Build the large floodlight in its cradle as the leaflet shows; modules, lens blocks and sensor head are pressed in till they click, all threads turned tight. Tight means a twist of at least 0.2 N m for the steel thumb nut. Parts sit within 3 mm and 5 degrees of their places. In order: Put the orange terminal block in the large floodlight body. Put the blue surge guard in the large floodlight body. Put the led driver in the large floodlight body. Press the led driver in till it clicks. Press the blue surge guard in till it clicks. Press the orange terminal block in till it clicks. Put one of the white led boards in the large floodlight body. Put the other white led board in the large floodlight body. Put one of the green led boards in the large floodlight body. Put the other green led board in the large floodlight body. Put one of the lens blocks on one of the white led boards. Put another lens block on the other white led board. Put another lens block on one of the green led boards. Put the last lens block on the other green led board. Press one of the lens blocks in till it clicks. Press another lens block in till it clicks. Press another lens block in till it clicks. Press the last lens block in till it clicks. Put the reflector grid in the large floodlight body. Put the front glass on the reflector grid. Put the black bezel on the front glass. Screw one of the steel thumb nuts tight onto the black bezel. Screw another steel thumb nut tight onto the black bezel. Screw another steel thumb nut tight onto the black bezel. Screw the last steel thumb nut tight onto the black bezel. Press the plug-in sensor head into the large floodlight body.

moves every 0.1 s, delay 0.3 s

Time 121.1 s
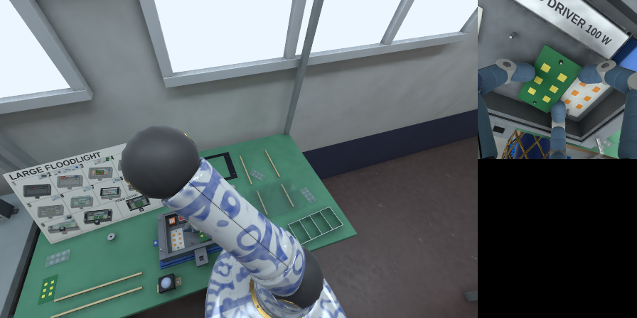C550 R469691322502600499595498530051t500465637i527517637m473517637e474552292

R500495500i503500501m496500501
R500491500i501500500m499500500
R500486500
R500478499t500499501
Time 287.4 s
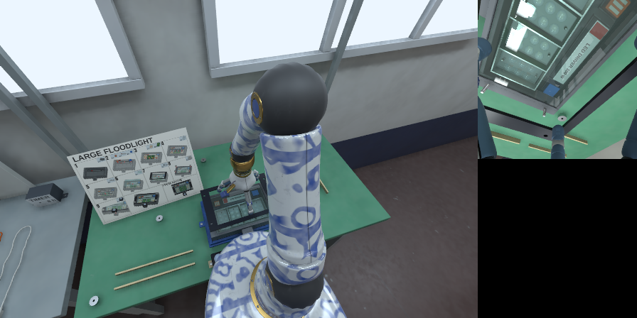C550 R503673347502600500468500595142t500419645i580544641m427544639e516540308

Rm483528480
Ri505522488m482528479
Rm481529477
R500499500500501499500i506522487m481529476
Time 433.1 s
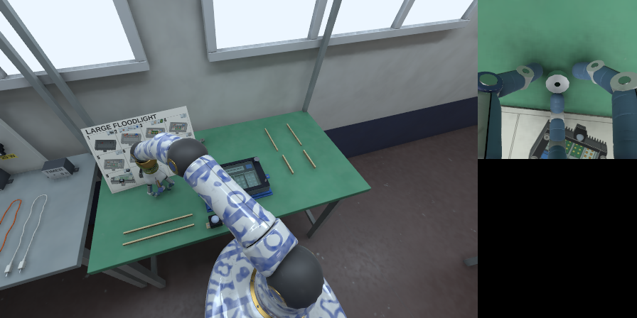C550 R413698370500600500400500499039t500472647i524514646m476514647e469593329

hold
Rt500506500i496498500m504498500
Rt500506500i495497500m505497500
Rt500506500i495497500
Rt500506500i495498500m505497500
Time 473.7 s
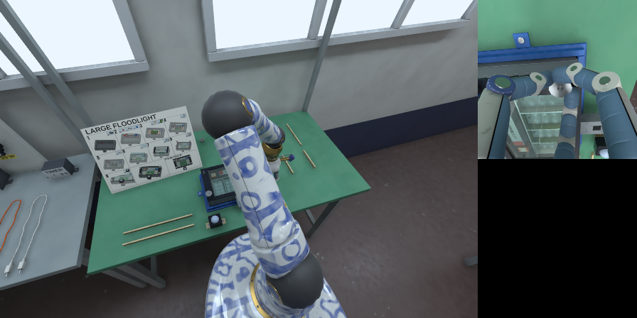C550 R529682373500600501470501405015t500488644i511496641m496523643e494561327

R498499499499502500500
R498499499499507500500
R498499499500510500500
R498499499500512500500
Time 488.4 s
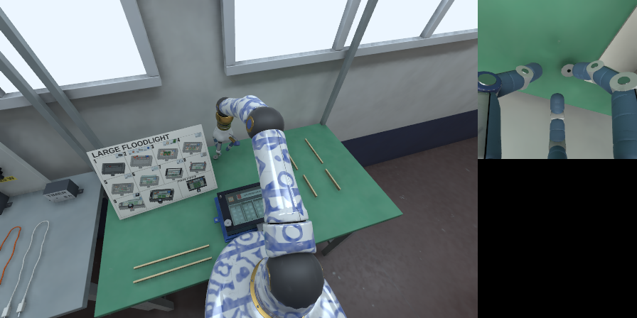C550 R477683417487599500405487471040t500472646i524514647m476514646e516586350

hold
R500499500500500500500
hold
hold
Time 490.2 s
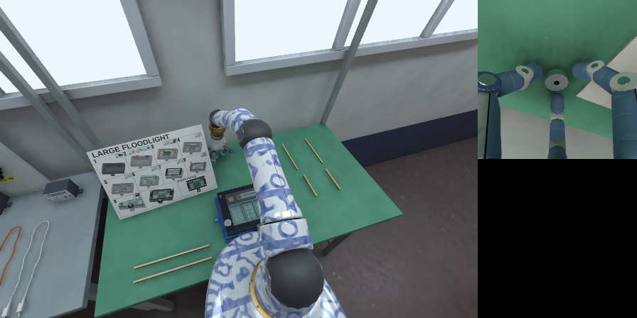C550 R469697417486599500408487463039t500472646i524514647m476514646e511598352

Rt500504500i496497500m503498500
Rt500504501i495498500m503498501
Rt500504501i495498500m504498501
Rt500502500i499500500m504498500
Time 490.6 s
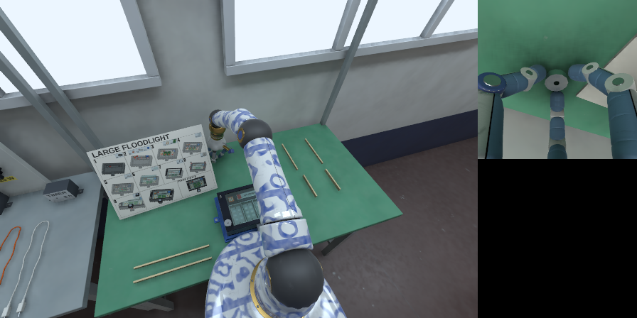C550 R469697417486599500408487463029t500478646i519511647m480511646e511598352

Ri497498498m503498498
Rt500505497i493495496m507496496
Rt500508496i489493494m509495495
Rt500507497i492495496m507496496
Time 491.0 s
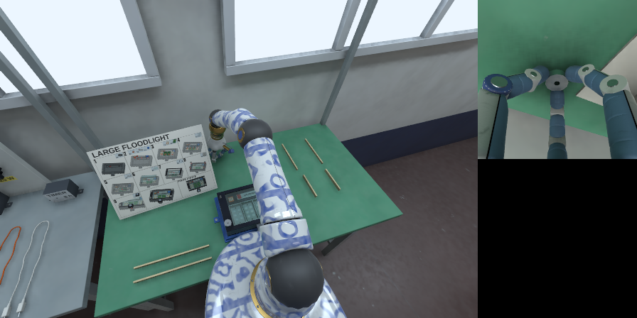C550 R469697417486599500408487463023t500481647i516510647m482510648e511598352

Rm507496497
hold
hold
R501493500i491495496m508495496
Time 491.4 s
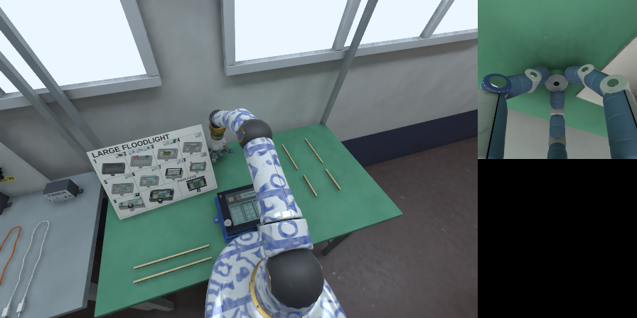C550 R469697417486599500408487463021t500481646i516509646m483510646e511598352

R503486499
R508477495t500507497
R515470490499498500500
R525468481499492500500i491494496m509495496
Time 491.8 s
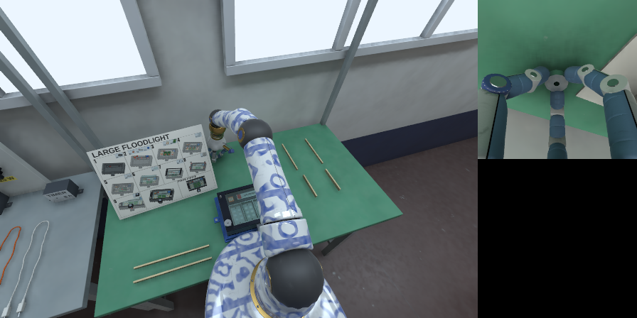C550 R469696417486599500408487463022t500481646i516509646m483510646e511597352

R534470470500487499500t500508496i490494495m510495495
R536474460499482499500m510494495
R532477453499477499500
R525480449499475499500i489494495
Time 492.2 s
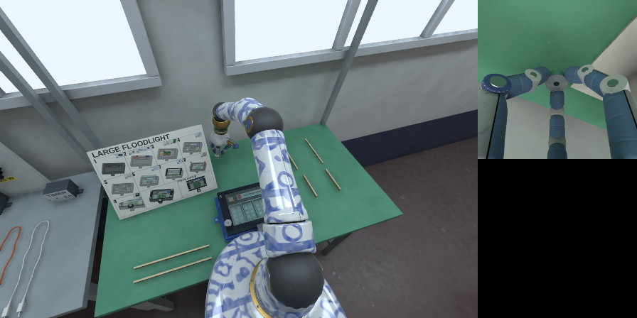C550 R476685412486599500410487458021t500481646i515509646m483509646e518584349

R518482445498474499500
R510484442498473499500
R501487441498474500500
R491491444498477500500
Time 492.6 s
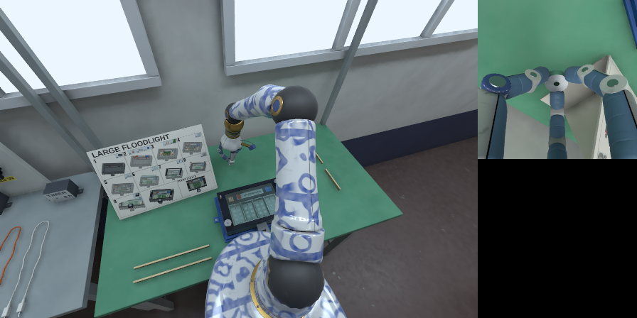C550 R489674393488599497428489432021t500481646i515509646m483509646e530564338

R483495450498480500500
R479498460498484500500
R479500469498489501500
R483501478498493501500
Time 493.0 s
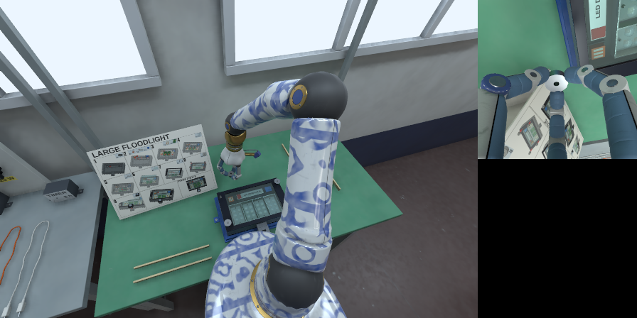C550 R490669368491599492457489410021t500481646i515509646m483509646e534552327

R487501485
R493501492499499500500i490493495
hold
hold
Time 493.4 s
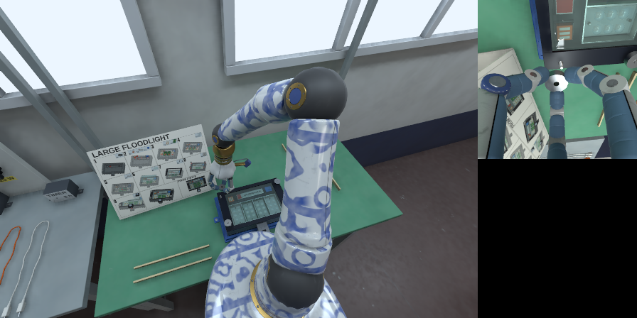C550 R482668354492599489474487404021t500481646i515509646m483509646e531548323

hold
R501508499502500500500
R501516498503500499500
R500516498
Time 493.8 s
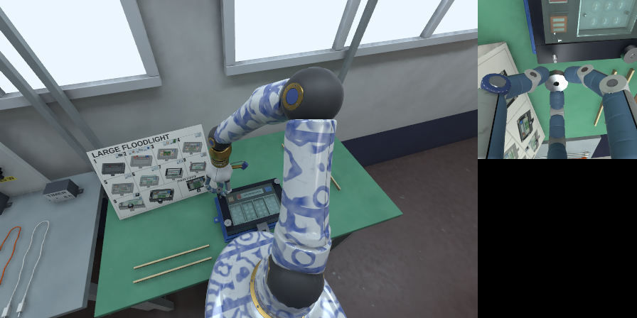C550 R481669351492599488475486404021t500481646i515508646m483509646e529548323

R500512500
R501507500
R501504500
hold
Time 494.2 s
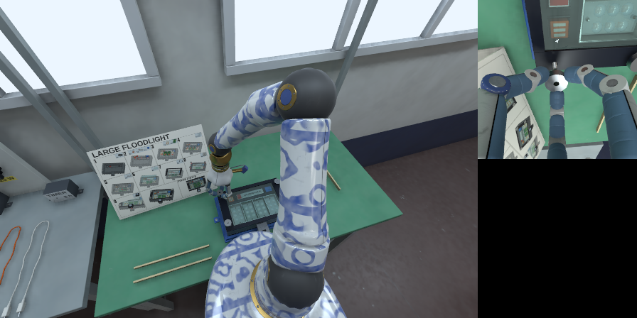C550 R481674351493599490475489404021t500481646i515508646m483509646e528550325

hold
hold
R500500500
R499502500
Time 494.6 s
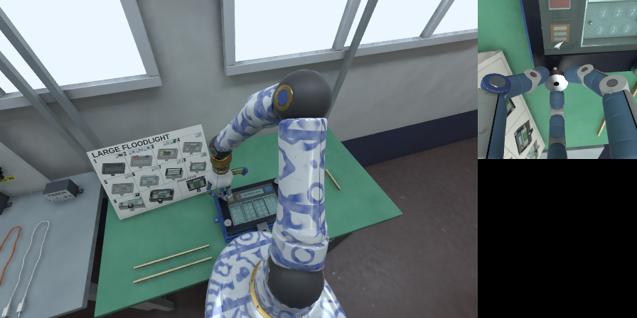C550 R481676351493599490475489404021t500481646i515508646m483509646e527551326

R499504500501500500500
R500504500
R500505500
R500506500
R500505500
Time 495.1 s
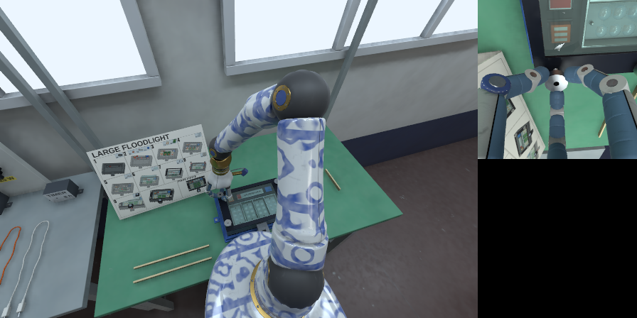C550 R481677351493599491475490404021t500481646i515508646m483509646e526551327

hold
R500500500
hold
hold
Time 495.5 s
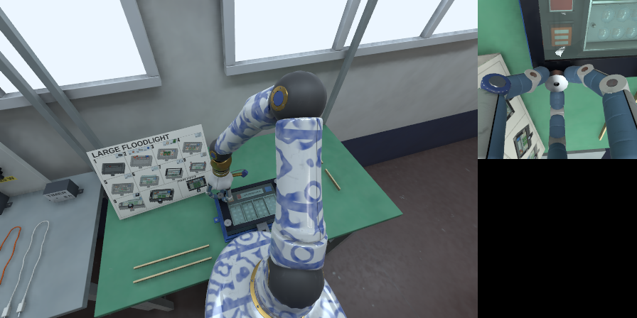C550 R481679351493599491475490404021t500481646i515508646m483509646e526552328

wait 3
Rt500507498i491494496m507495497
Rt500503499i497498498m503498499
Rt500499500i501500500m499500500
Ri501501500m499501500
Rt500498500i501501500m499501500
Rt500498500i502501500m498501500
Rt500495500i505503500m496502500
Ri505503500
hold
Rm499501500
hold
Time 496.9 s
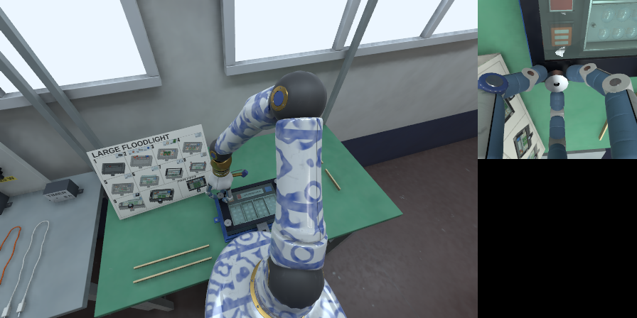C550 R481679351493599491475490404028t500478646i519510647m480511646e526552328

R499500500502500498500
R498500500504500496500
R498499499505500495500
R499499499506500496500
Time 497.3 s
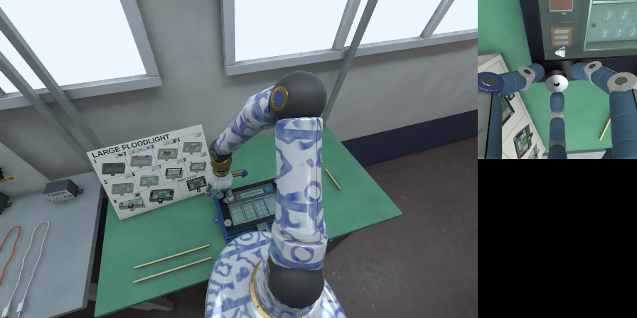C550 R481679351493599492475490404035t500475646i522513647m478512646e526552328

R500499500504500497500
hold
hold
hold
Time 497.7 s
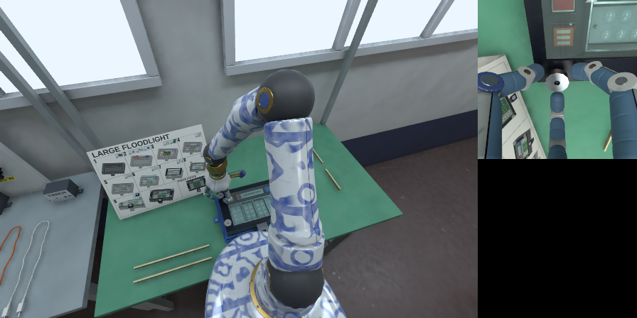C550 R481679351499600499474499403035t500475646i522513647m478513646e519550325

R501501500500475500500t500501500i498499500m501499500
R501502499500450500500t500504500i495498500m504498500
R502502499500442500500
R501501500500445500500t500504500i495497500m504498500
